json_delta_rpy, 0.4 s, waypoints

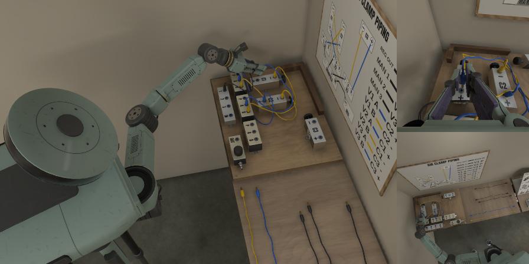R 885 375 133, 79 -22 -58, -24 -97 3, 11. Base. Camera 244 -646 1326, 19 58 -80, 88 -45 -12

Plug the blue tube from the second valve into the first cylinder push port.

{"arm": {"position": {"x": -0.1, "y": 0.3, "z": -26.5}, "rotation": {"roll": -0.1, "pitch": 0.0, "yaw": 0.0}, "grip": 0.00}, "base": {"forward": -0.1, "left": 0.2, "turn_left": 0.0}}
